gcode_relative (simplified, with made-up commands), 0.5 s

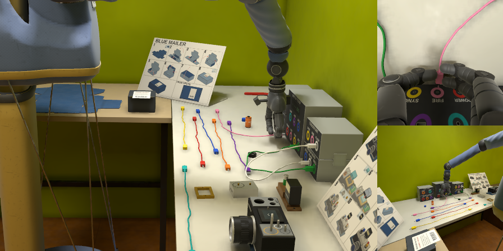R 809 -208 33, 8 6 -99, 16 98 8, 6, tips 0 -17 158, 15 8 160, -15 15 160. Base. Camera 90 -1874 640, 21 93 -31, 98 -22 3

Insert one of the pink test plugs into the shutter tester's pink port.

G91 G1 X16.4 Y-4.8 Z-2.5 A-0.1 B-0.2 C1.4 S0.0
